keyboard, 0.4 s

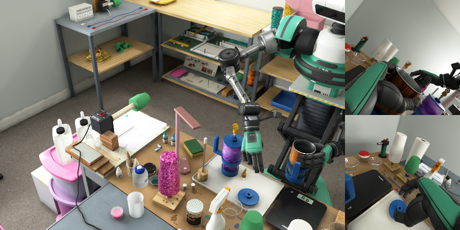R 341 896 917, 26 95 -17, -27 -9 -96, 40, tips 15 19 124, 24 74 125, 6 74 126, -10 40 66, -21 40 59. L 509 871 970, -99 4 16, 16 21 96, 70, tips 35 -6 124, 19 -93 124, 2 -89 125, -15 -86 122, -28 -86 109. Base. Camera 1051, 0 58 81, 100 0 0

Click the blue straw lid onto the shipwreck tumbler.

R> a26 f48 s24 i8 e3 j11 x1 L> x15 little 1 2 1
